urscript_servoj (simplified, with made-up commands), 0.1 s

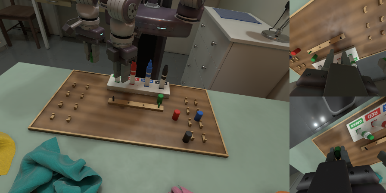R joints -1 17 30 112 -1 21 -162, 376 -187 130, 0 0 -100, 28 96 0, 21. L joints -30 39 24 72 0 45 -4, 467 -49 129, -1 1 -100, -56 -83 0, 27. Torso joints 717. Base. Camera 941 51 465, -75 -1 -66, -12 99 12
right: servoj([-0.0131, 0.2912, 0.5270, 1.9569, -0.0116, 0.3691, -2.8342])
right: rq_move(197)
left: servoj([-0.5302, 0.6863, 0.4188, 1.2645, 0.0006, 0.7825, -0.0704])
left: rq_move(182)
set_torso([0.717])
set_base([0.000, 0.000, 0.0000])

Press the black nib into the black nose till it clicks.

right: servoj([-0.0125, 0.2910, 0.5269, 1.9572, -0.0092, 0.3697, -2.8370])
right: rq_move(254)
left: servoj([-0.5481, 0.8540, 0.3856, 1.1210, 0.0001, 0.7758, -0.1655])
set_base([0.000, 0.000, 0.0001])
